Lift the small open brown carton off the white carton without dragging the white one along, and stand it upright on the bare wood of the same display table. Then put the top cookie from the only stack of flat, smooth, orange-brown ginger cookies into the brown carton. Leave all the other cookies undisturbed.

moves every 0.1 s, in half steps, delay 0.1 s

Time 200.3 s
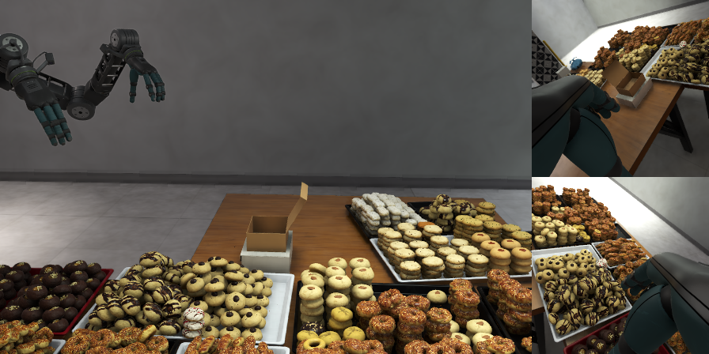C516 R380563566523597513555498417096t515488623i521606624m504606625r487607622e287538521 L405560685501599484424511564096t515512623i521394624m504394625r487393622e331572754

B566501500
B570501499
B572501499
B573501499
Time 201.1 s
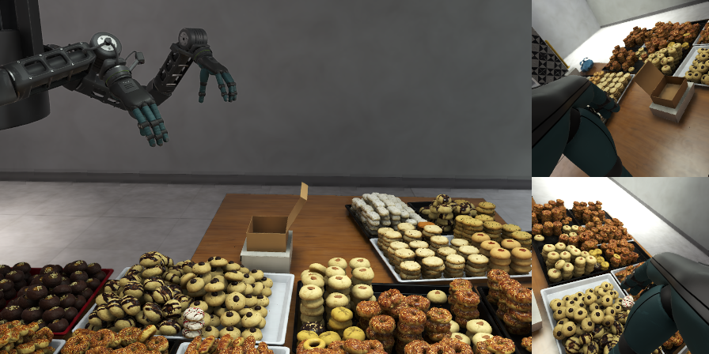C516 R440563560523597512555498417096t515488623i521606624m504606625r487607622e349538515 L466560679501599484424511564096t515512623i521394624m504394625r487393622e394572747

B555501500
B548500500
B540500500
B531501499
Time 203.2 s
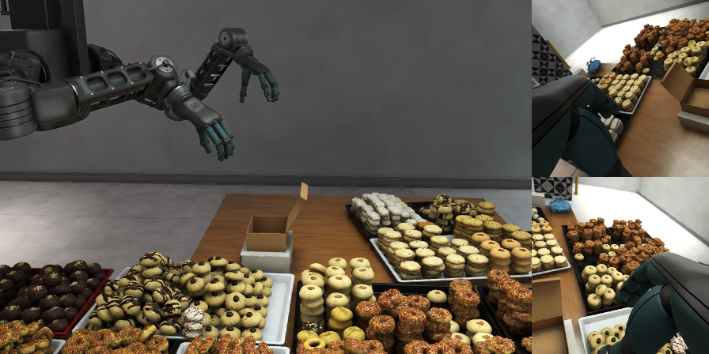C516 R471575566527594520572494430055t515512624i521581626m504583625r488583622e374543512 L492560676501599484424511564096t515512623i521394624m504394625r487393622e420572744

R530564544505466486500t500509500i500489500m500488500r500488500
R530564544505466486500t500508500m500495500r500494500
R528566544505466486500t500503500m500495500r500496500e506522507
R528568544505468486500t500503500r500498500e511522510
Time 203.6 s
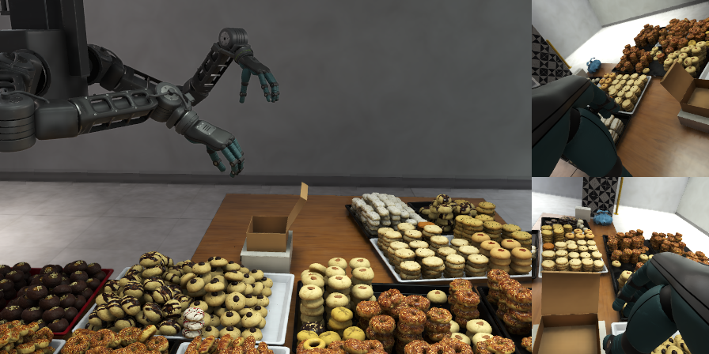C516 R478588575530591529586488450029t515524625i521567626m504569625r488569622e374548513 L492560676501599484424511564096t515512623i521394624m504394625r487393622e420572744

R524570539505468486500t500504499i500497499m500497499
R523570535503466487500t500501500i500499500m500499500
R520572528503466487500t500501500
R517572525505468486500i500501500
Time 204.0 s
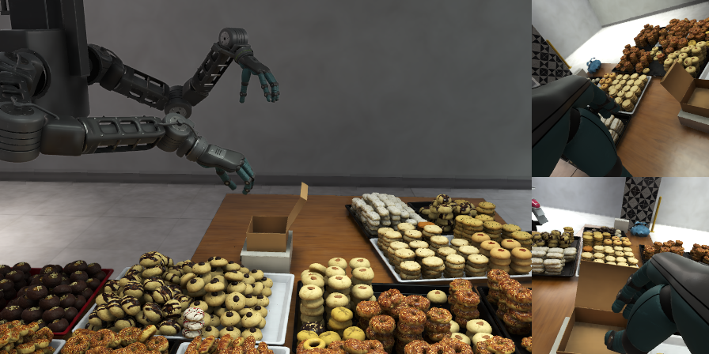C516 R484604585529587539594480474023t515527624i521565625m504566625r488567622e376555516 L492560676501599484424511564096t515512623i521394624m504394625r487393622e420572744

R513568519505470486500
R510562514503472489500
R506546509502478491500
R503528503502486493500
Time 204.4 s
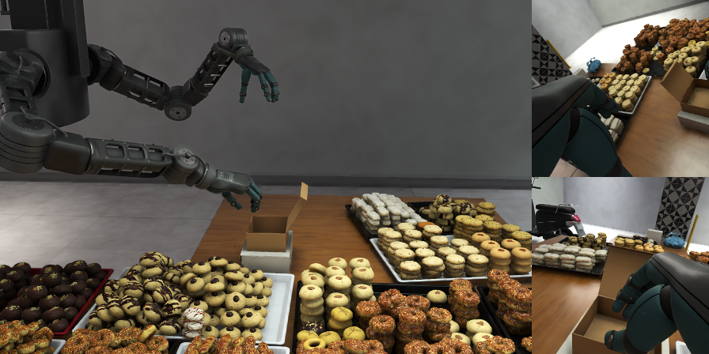C516 R486616589528584547596473491024t515527624i521566625m504566626r488567622e378559518 L492560676501599484424511564096t515512623i521394624m504394625r487393622e420572744

R500514502
hold
hold
hold
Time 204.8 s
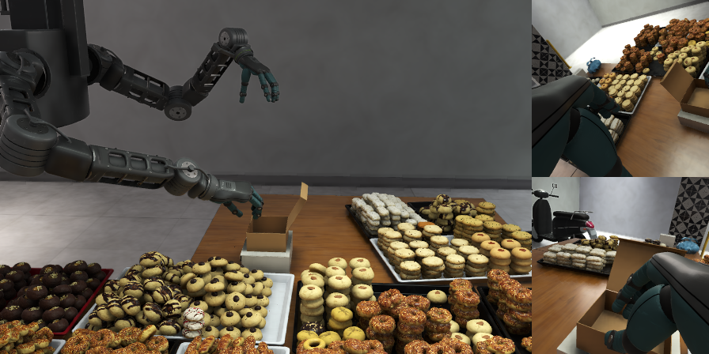C516 R486620589527583549595470497024t515527624i521566625m504566626r488567622e378561519 L492560676501599484424511564096t515512623i521394624m504394625r487393622e420572744

R503506503t500503500i500499500m500499500r500498500
R506516507t501508498i500496499m500497499
R509532510t500503500i500499500m500499500r500499500
R511540512500498500500t500498500
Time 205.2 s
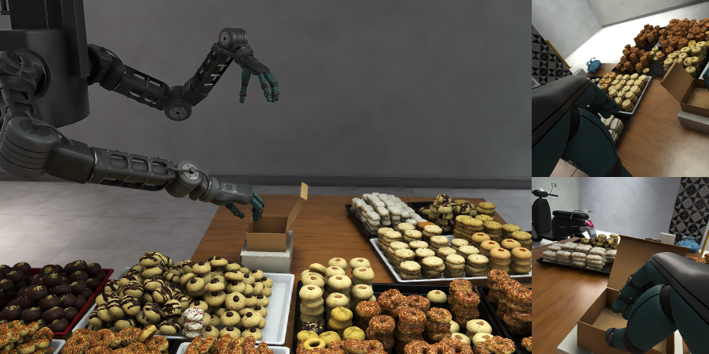C516 R487622590527583549595470497017t516532624i521564625m504564625r488565622e379562519 L492560676501599484424511564096t515512623i521394624m504394625r487393622e420572744

R506548509
R503544503
R500538500
R500526500
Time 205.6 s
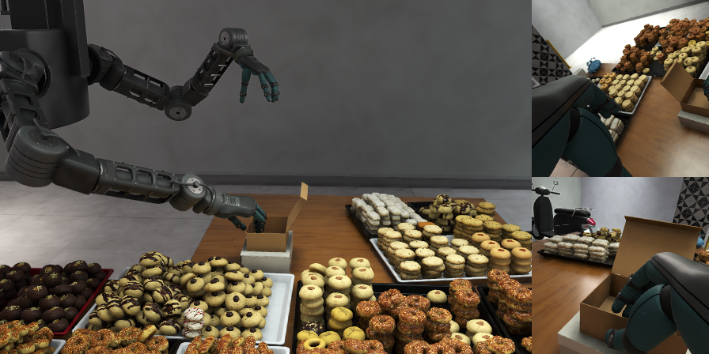C516 R488631591526583550596471498021t515529624i521565625m504565625r488565622e381567523 L492560676501599484424511564096t515512623i521394624m504394625r487393622e420572744

R500514500
R500504500
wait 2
Rt500504500i500496500m500495500r500495500
hold
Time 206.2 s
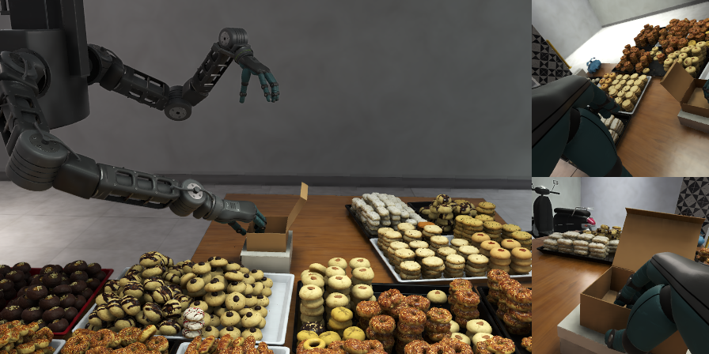C516 R488634591527583549596471498021t515529624i521564625m504565625r488565622e380570524 L492560676501599484424511564096t515512623i521394624m504394625r487393622e420572744

Rt500504500i500495500m500494500r500494500
Rt500504500i500495500m500494500r500494500
Ri500495500m500494500r500494500
Rt500503500i500495500m500494500r500494500
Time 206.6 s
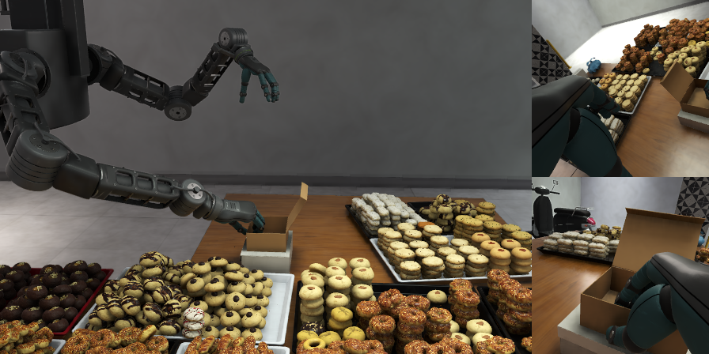C516 R488634591527583549596471498010t515533624i521559625m504558626r488559622e380570524 L492560676501599484424511564096t515512623i521394624m504394625r487393622e420572744

Rt500504500i500495500m500495500r500494500
Ri500495500
Rt500504500
Ri500499499
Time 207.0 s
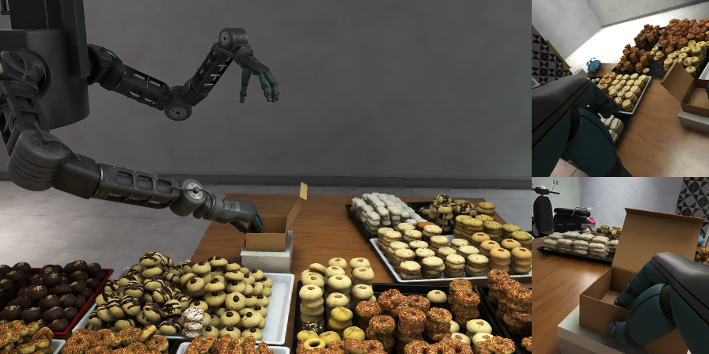C516 R488634591527583549596471498000t515537624i521554626m504551626r487551622e380570524 L492560676501599484424511564096t515512623i521394624m504394625r487393622e420572744

Rt500504499i500497499m500498499r500496500
Rt500504498i500496498
R500494500t500505499i499494499m500497499
R500484500
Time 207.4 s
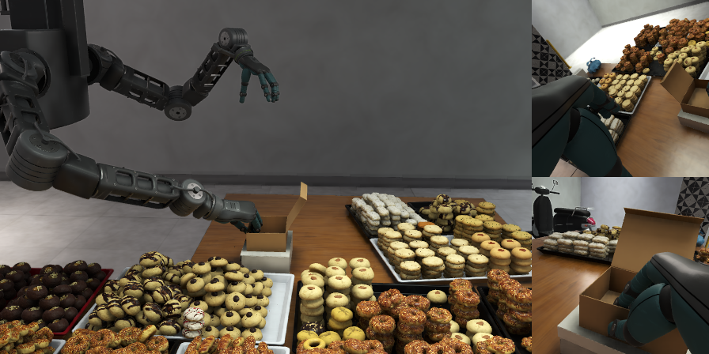C516 R488634591527583549596471498000t516538624i521553626m504550625r487548622e380570524 L492560676501599484424511564096t515512623i521394624m504394625r487393622e420572744

R502464501t500505499i499496499
R503446505t500506498i500496498m500499499e509462485
R514442521500496500500
R528456544500488500500
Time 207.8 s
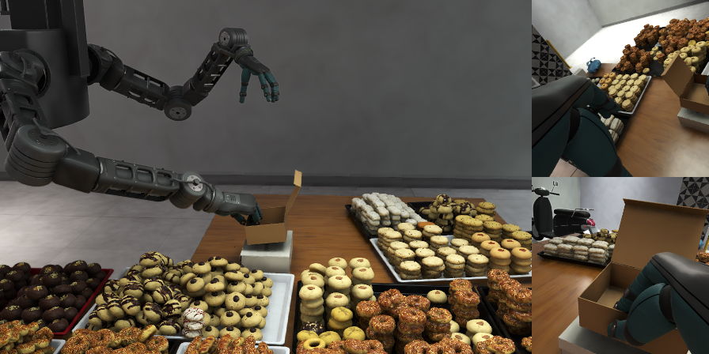C516 R488628592527583550596471498000t515537625i521550625m504549625r487547622e381566522 L492560676501599484424511564096t515512623i521394624m504394625r487393622e420572744

R541476570500482500500i500501500
R547490587500478500500
R550500592500476500500
R552502592500476500500
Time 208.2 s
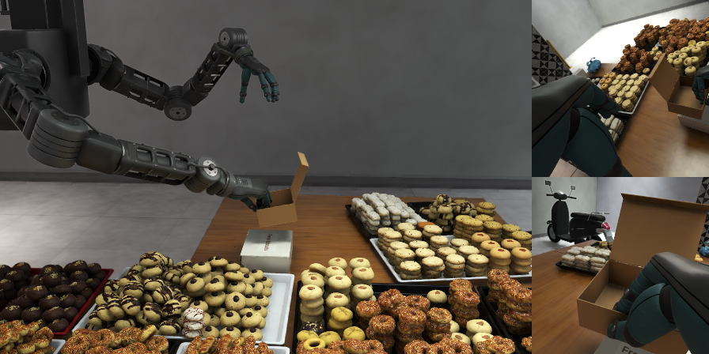C516 R495622605521583552595471508000t515537625i521550625m504549625r487547622e394558528 L492560676501599484424511564096t515512623i521394624m504394625r487393622e420572745

R552510590498478500500
R551524586498476500500
R543542572498476499500
R534554551500478498500
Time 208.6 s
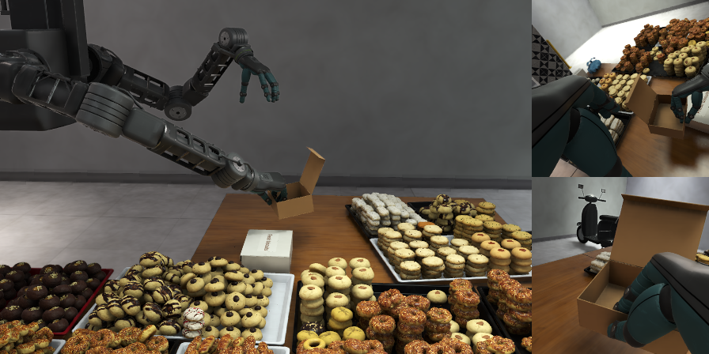C516 R505624624511583555593471525000t515537625i521550625m504549625r487547622e414546549 L492560676501599484424511564096t515512623i521394624m504394625r487393622e420572744

R516558531500482500500e521542583
R506544517500488500500e507544550
R503526505e499530521
R502512501
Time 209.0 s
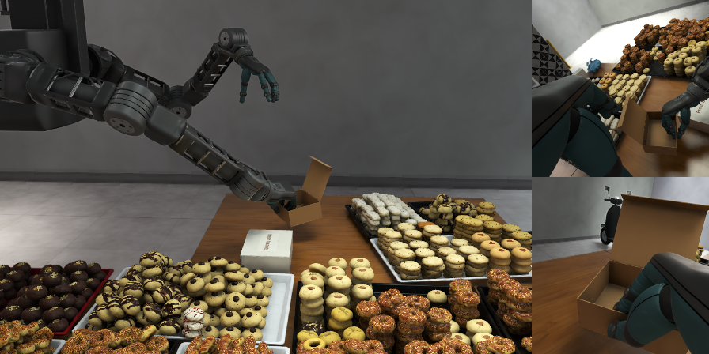C516 R510634632504583556588471537000t515537625i521550625m504549625r487547622e420551567 L492560676501599484424511564096t515512623i521394624m504394625r487393622e420572744

hold
hold
hold
R499508502499504502500
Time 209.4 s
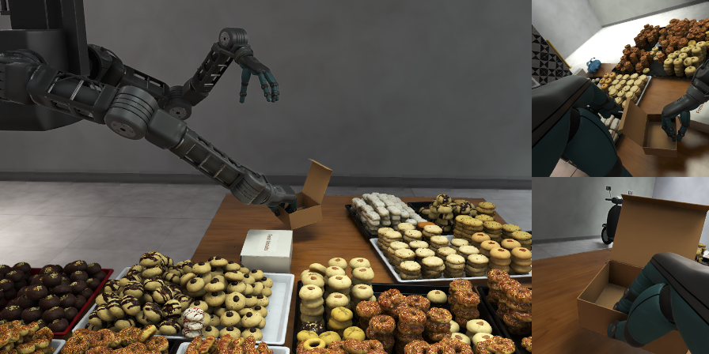C516 R510636633504583556588471537000t515537625i521550625m504549625r487547622e420553569 L492560676501599484424511564096t515512623i521394624m504394625r487393622e420572744

R498516507496510507500
R493530514495518514500e499510504
R494538516494526518500
R493540514494528518500
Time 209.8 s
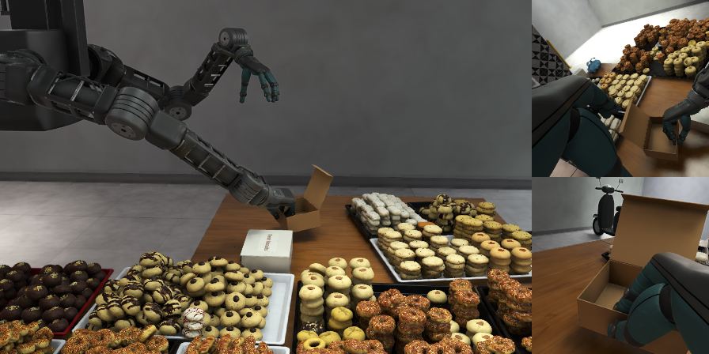C516 R509641635503585553594480527000t515537625i521550625m504549625r487547622e420554570 L492560676501599484424511564096t515512623i521394624m504394625r487393622e420572744

R497532511494526516500
R498528507495518512500
R499520504498510507500
R500512502
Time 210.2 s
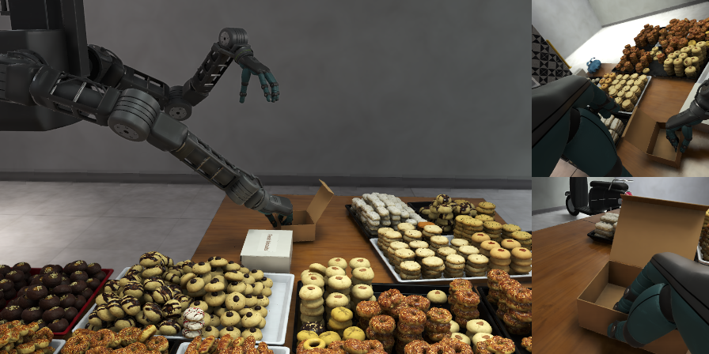C516 R508647636503586550598488515000t515537625i521550625m504549625r487547622e421555573 L492560676501599484424511564096t515512623i521394624m504394625r487393622e420572744

hold
hold
hold
Rt501504499
Rt500501500m500499500
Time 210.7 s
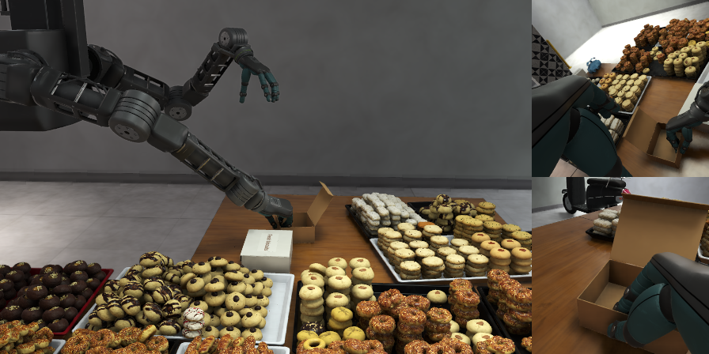C516 R508648636503586550598489514000t515537625i521550625m504549625r487547622e421556574 L492560676501599484424511564096t515512623i521394624m504394625r487393622e420572744

Rt500498500i500502501m500502500r500502500
Rt500496500i500508502m500505500r500505500
Rt500491499i500515500m500512500r500516500
Rt500490499i500516500m500513500r500513500
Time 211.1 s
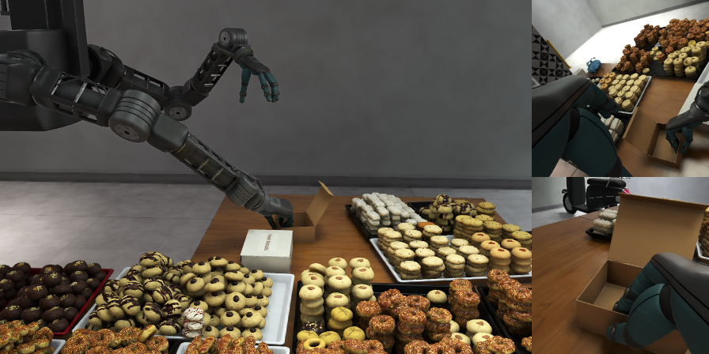C516 R508648636503586550598489514004t515533625i521553626m504552625r487551622e421556574 L492560676501599484424511564096t515512623i521394624m504394625r487393622e420572744

Rt500496499i500511499m500510500r500508499
Ri500504500r500506500
Rt500502500r500504500
hold
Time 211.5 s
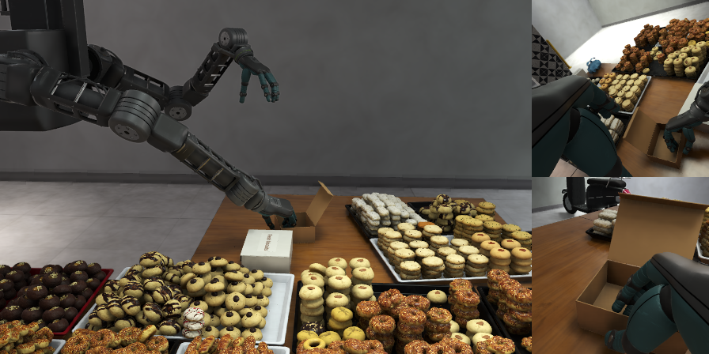C516 R508648636503586550598489514022t515528624i521565626m504564625r487565622e421556574 L492560676501599484424511564096t515512623i521394624m504394625r487393622e420572744

R500494500
R500484500t500501500
R501462498
R501436498
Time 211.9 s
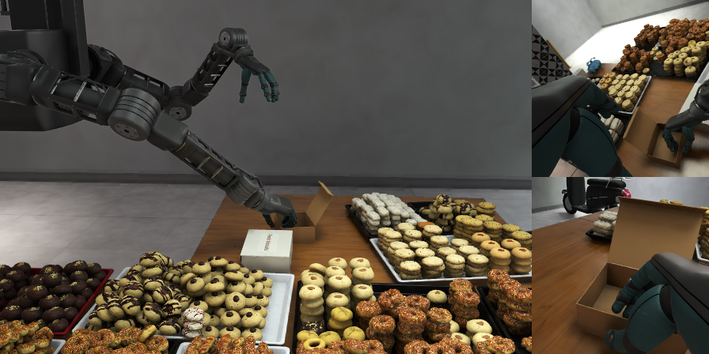C516 R508644636503586550598489514021t515529624i521565626m504564625r487565622e421553572 L492560676501599484424511564096t515512623i521394624m504394625r487393622e420572744

R501420489500506502500
R500414477500516502500
R499418463503526503500
R498420453503532503500e477464425
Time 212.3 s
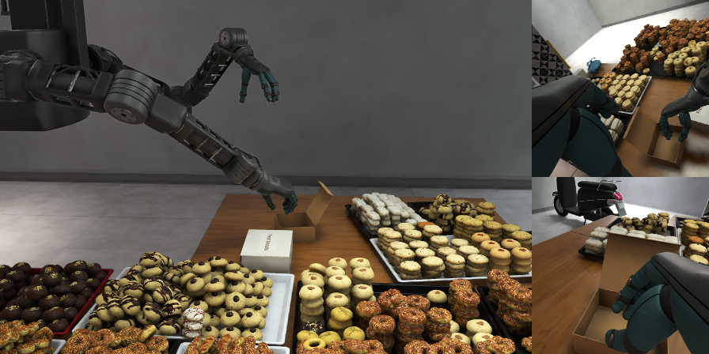C516 R509629633506586550599489507021t515529624i521565626m504564625r487565622e421543565 L492560676501599484424511564096t515512623i521394624m504394625r487393622e420572744

R500424451503534503500
R502424450505536503500
R502428452505534503500
R501434454503532503500e482466463
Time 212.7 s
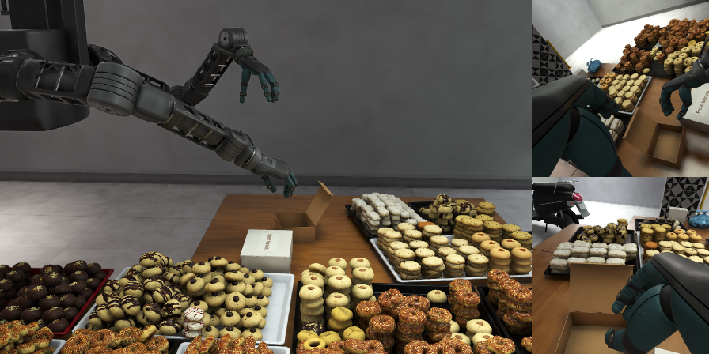C516 R509613623517585550598492482021t515529624i521565626m504564625r487565622e416537551 L492560676501599484424511564096t515512623i521394624m504394625r487393622e420572744

R501446465503526503500e486466477
R500464477502518501500
R499482488500508502500
hold
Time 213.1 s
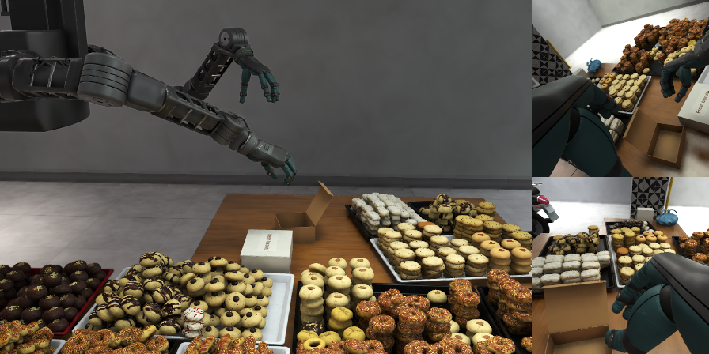C516 R509604616523584548594494466021t515529624i521565626m504564625r487565622e413532545 L492560676501599484424511564096t515512623i521394624m504394625r487393622e420572744

R501498498
R502502500500500500500
hold
Rt500499501i500502500
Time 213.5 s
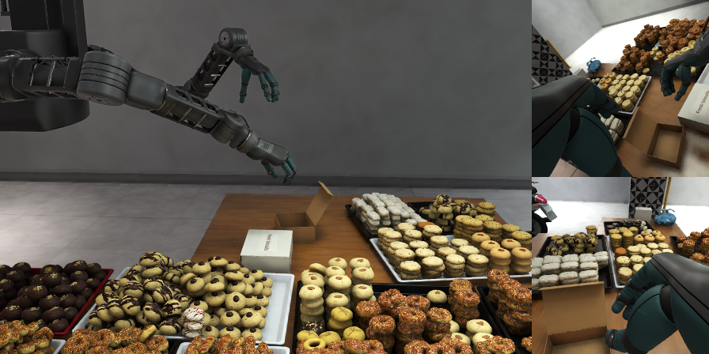C516 R510603616523585548594494465021t515529624i521565626m504564625r487565622e413531545 L492560676501599484424511564096t515512623i521394624m504394625r487393622e421572744

R500500500t500490502i500512502m500493496r500495497
Rt500476502i498527501m501480477r501481484
Rt500467499i495533498m502479459r502474465
Rt500469497i495528496m501488462r503481456
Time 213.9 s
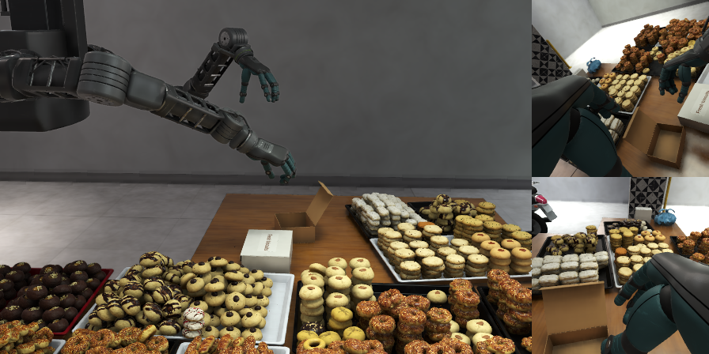C516 R510603616523585548594494465039t515513627i520584628m505549610r488551611e413531545 L492560676501599484424511564096t515512623i521394624m504394625r487393622e421572744

Rm501500476r501495466
Rm501501489r500502481
Rr500501492
Rr500500496
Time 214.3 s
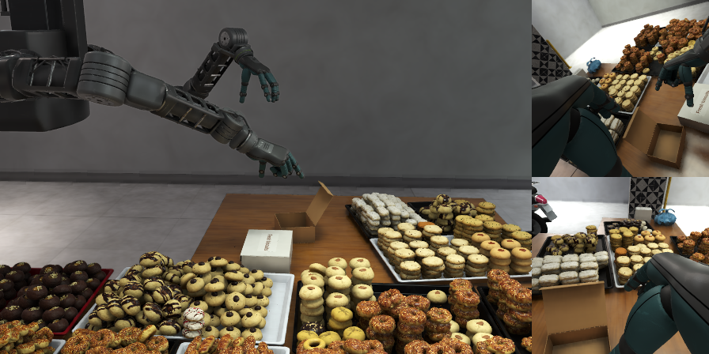C516 R510603616523585548594494465071t515488623i515606624m506544576r490541569e413531545 L492560676501599484424511564096t515512623i521394624m504394625r487393622e421572744

Rm500500499
B502500501
B509500502
B521500505
B535500508
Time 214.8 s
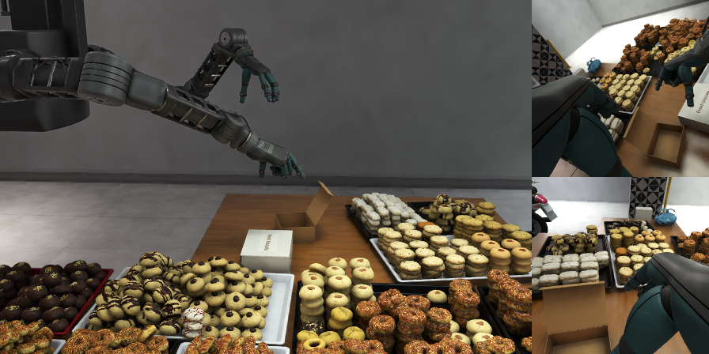C516 R510603616523585548594495466072t515488623i515606624m506543575r490540566e414531545 L493560676501599484424511564096t515512623i521394624m504394625r487393622e422572744

B546501512
B555501514
B562499515
B567498516
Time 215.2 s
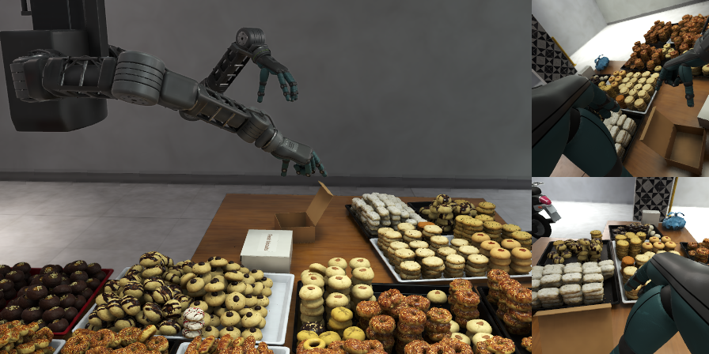C516 R529603620521584549595494468072t515488623i515606624m506543575r490540566e435531545 L509560679502599484422511562096t515512623i521394624m504394625r487393622e436572745

B569498517
B569498517
B566497516
B560496515
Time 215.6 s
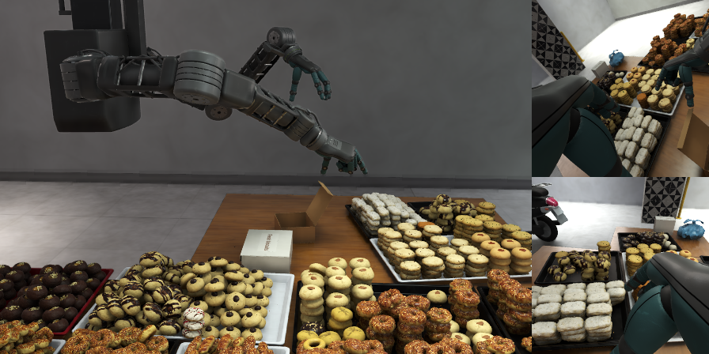C516 R558603625519584550596494473072t515488623i515606624m506543575r490540566e467531546 L536560683503599484419511558096t515512623i521394624m504394625r487393622e459572746

B552496513
B543496511
B532497508
B519498505
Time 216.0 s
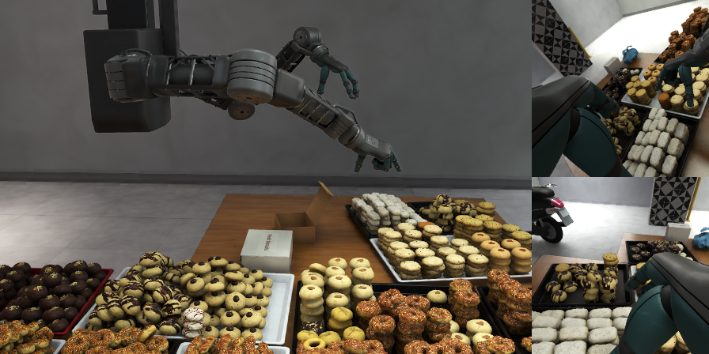C516 R581603630517585551597494477072t515488623i515606624m506543575r490540566e494531547 L557560687503599484417511555096t515512623i521394624m504394625r487393622e477572746

hold
hold
hold
hold
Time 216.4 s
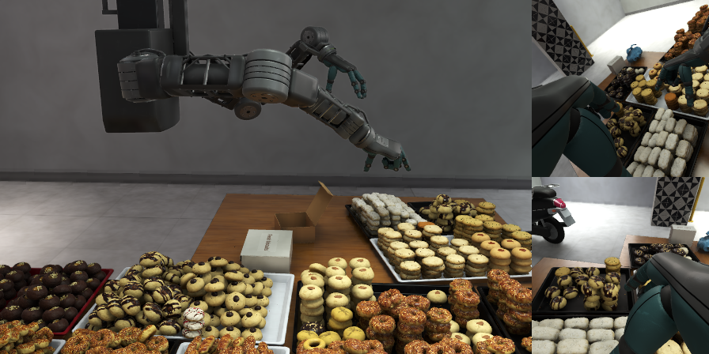C516 R586603630516585551597494478072t515488623i515606624m506543575r490540566e499531547 L561560688503599484417511554096t515512623i521394624m504394625r487393622e481572747

hold
hold
hold
hold
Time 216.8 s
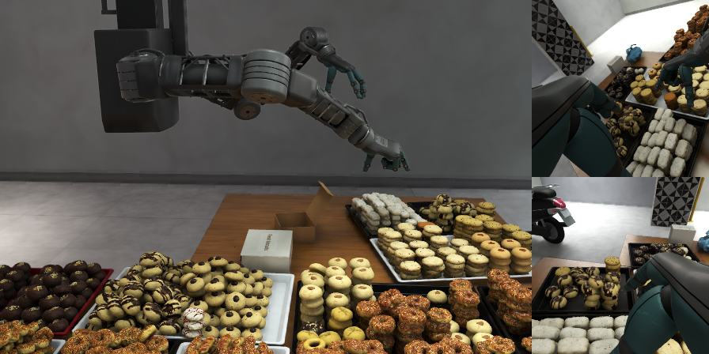C516 R586603630517585551597494478072t515488623i515606624m506543575r490540566e499531547 L561560688503599484417511554096t515512623i521394624m504394625r487393622e481572747

R505504495498502500500t501506502i500494502
R509510487497506503500t500516502i499483502
R516522475495512503500t500515501i500484501
R526532464493518506500t500510500i500489500
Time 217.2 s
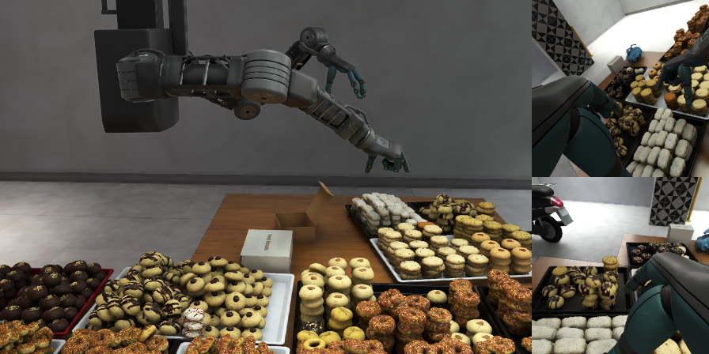C516 R587604629517585549597495475055t515498625i515593626m506543575r490540566e500532548 L561560688503599484417511554096t515512623i521394624m504394625r487393622e481572747

R533542452490524509500t500507499i500498499
R539546445488528509500t500504500i500495500
R543548442488530509500t500505500e513518536
R541548444488530509500i500497500e515520544
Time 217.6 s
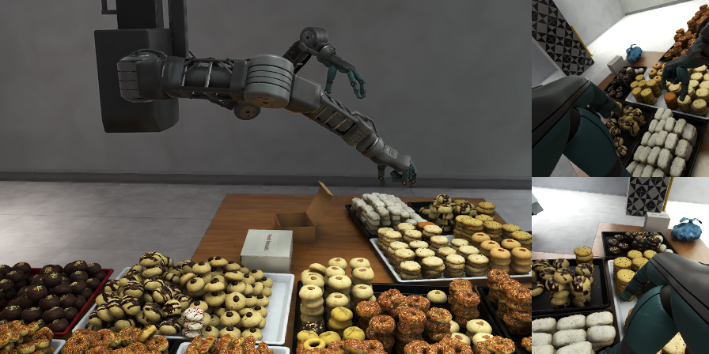C516 R593612620519589541592498461043t515507625i515587625m506543575r490540566e501534552 L561560688503599484417511554096t515512623i521394624m504394625r487393622e481572747

R537544449487526507500t500505500i500496500m500500497r500500497
R532536457489522507500t500499500i500498500m500500499r500500499
R523526469493516506500t500503500i500495500m500500498r500500498
R514514482497510503500t500499500i500501500m500500502r500500502
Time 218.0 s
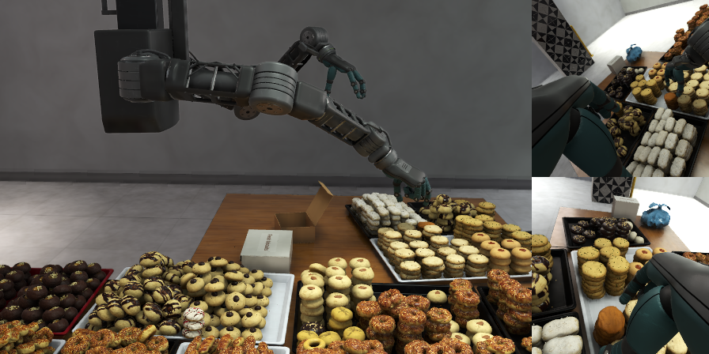C516 R601622609520593530583500445037t515511625i515582625m506544573r490540565e503539560 L561560688503599484417511554096t515512623i521394624m504394625r487393622e481572746

R506508492498504500500i500502500
Rt500499500
hold
hold
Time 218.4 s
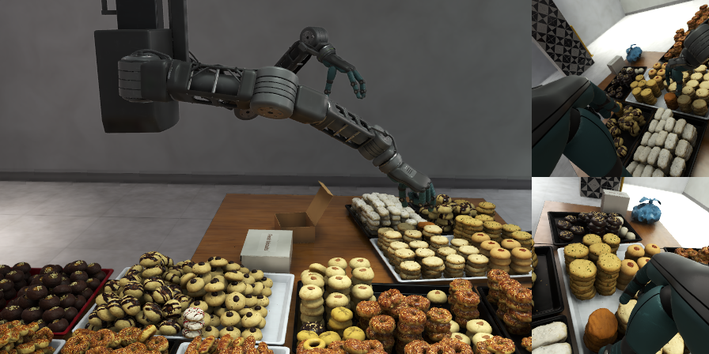C516 R603624606520594528581500441038t515510625i515583625m506543575r490540566e504541562 L561560688503599484417511554096t515512623i521394624m504394625r487393622e481572747

R508508500
R519518501
R530532505
R533538506
R524540504
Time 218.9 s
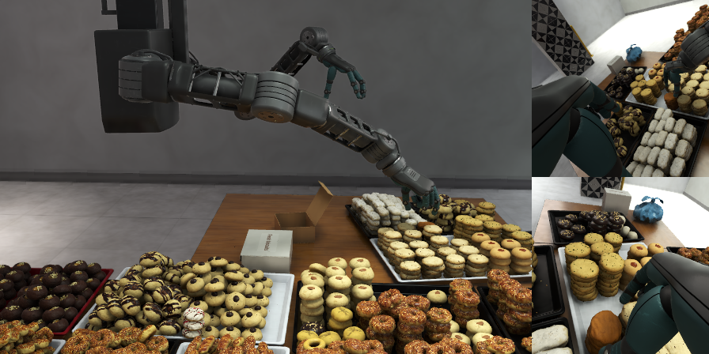C516 R607627606520594528581500441038t515510625i515583625m506543575r490540566e504545567 L561560688503599484417511554096t515512623i521394624m504394625r487393622e481572747

R511536501
R504532499
R502526500
R500516500
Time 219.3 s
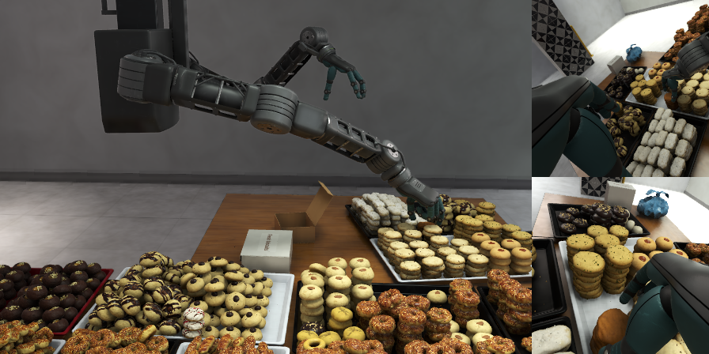C516 R610635607520594528581500441038t515510625i515583625m506543575r490540566e504553574 L561560688503599484417511554096t515512623i521394624m504394625r487393622e481572747

hold
hold
hold
Rt500505500i500495500
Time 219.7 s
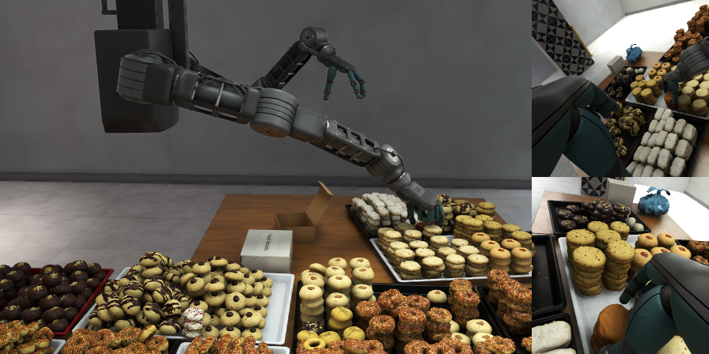C516 R610637607520594528581500441038t515510625i515583625m506543575r490540566e503555575 L561560688503599484417511554096t515512623i521394624m504394625r487393622e481572747

hold
Ri500495500
Rt500504500i500495500
Ri500495500
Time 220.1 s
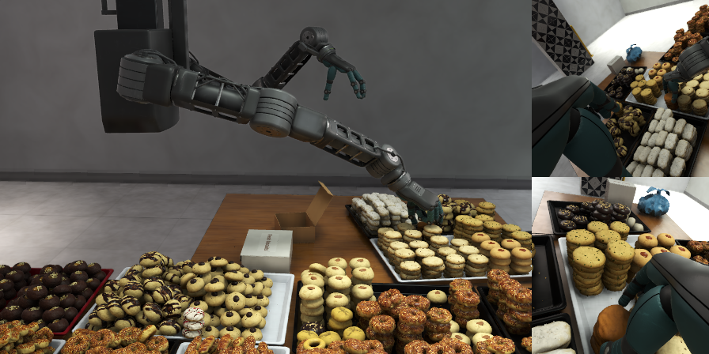C516 R610637607520594528581500441031t515515625i515578625m506543575r490540566e503555575 L561560688503599484417511554096t515512623i521394624m504394625r487393622e481572747

Rt500504500i500495500
Rt500501500i500499500
Rt500505499i500495499m500500498r500500498
Rt501506499i501494499m500500497r500500497
Rt501507499i501493499m500500497r500500497
Rm500500497r500500497
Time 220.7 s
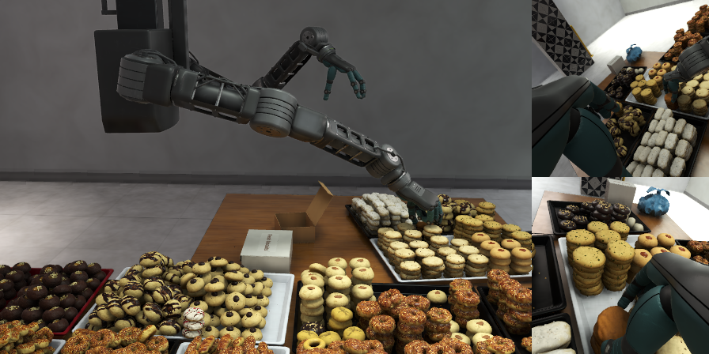C516 R610637607520594528581500441027t515517624i515574625m506544572r490540563e503555575 L561560688503599484417511554096t515512623i521394624m504394625r487393622e481572747

Rt500506499m500500497r500500497
Rm500500497r500500497
R500498500m500500497r500501498
R500488500
R500474500e505474488
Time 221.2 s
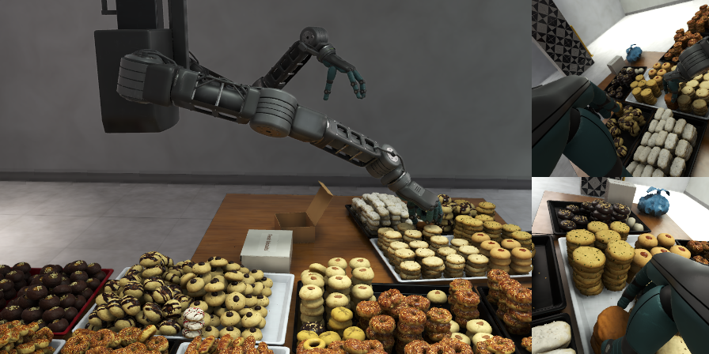C516 R610637607520594528581500441027t515517624i515574625m506544568r490541560e503555575 L561560688503599484417511554096t515512623i521394624m504394625r487393622e481572747

R498452500
R492436502
R467438508499502502500
R440450517497506503500
